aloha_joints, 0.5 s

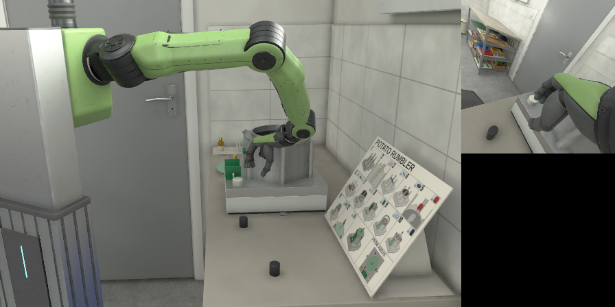R joints -51 105 87 52 60, 373 -391 934, 0 26 -96, 43 87 24, 42, tips 15 19 124, 24 76 126, 6 75 126, -10 40 66. Torso joints 734. Base. Camera -752 -857 1360, 86 42 -30, 44 -90 -2
[-0.891, 1.826, 1.527, 0.905, 1.039, 0.44, 0.015, 0.019, 0.124, 0.024, 0.076, 0.126, 0.006, 0.075, 0.126, -0.010, 0.040, 0.066, 0.734, 0.000, 0.000, 0.000]

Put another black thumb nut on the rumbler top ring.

[-0.995, 1.560, 1.786, 0.339, 0.902, 0.44, 0.014, 0.018, 0.124, 0.024, 0.076, 0.125, 0.007, 0.075, 0.126, -0.010, 0.040, 0.066, 0.734, 0.000, 0.000, 0.000]
